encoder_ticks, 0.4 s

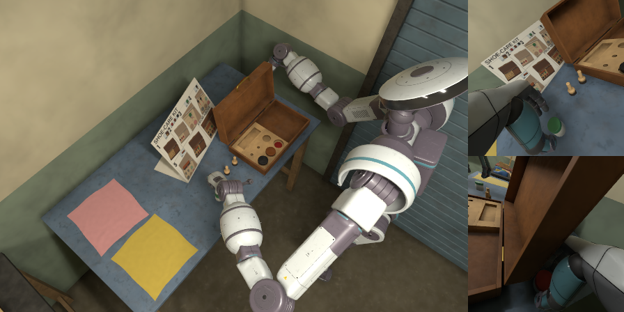R joints 39 14 14 73 43 -92 -54, 723 -354 38, -11 12 -99, 71 71 1, 60, tips 22 17 153, 30 98 155, 6 98 155. L joints 35 68 -47 119 45 -49 30, 559 306 96, 1 0 -100, -93 37 0, 56, tips 21 -20 153, 30 -96 155, 6 -96 155. Torso joints 554. Base. Camera 103 888 1608, 28 -44 -85, -84 -54 0
2487,2212,2208,2884,2533,1000,1432,60,22,17,153,30,98,155,6,98,155,2441,2825,1514,3401,2555,1495,2387,56,21,-20,153,30,-96,155,6,-96,155,554,0,0,2048

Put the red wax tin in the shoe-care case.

2482,2211,2205,2884,2528,1012,1427,58,22,19,154,30,96,155,6,96,155,2441,2824,1514,3400,2554,1494,2387,56,21,-20,153,30,-96,155,6,-96,155,554,0,0,2048
